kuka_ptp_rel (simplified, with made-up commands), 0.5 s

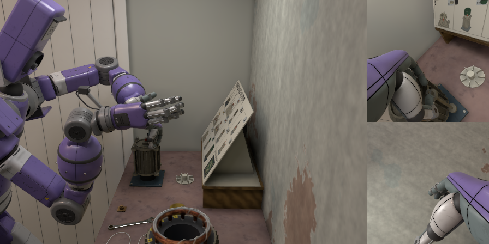R joints 60 -3 15 136 8 -70 79, 545 -237 490, 83 53 18, 52 -85 10, 96, tips 15 -12 123, 21 106 124, 4 106 125, -13 107 122. L joints 126 33 -111 105 71 -100 136, 515 182 165, 0 0 -100, -41 -91 0, 10, tips 18 -29 107, 18 -65 108, 6 -43 74, -10 -40 66. Torso joints 448. Base. Camera 525 -1099 747, 7 93 -35, 100 -8 0

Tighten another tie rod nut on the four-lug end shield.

L: PTP_REL {A1 -0.79, A2 -0.38, A3 -0.25, A4 -0.35, A5 -0.21, A6 -0.19, A7 0.64}
L: GRIP(9.3)
L: SET_thumb({thumb_x -1.4, thumb_y -1.4, thumb_z 0.0})
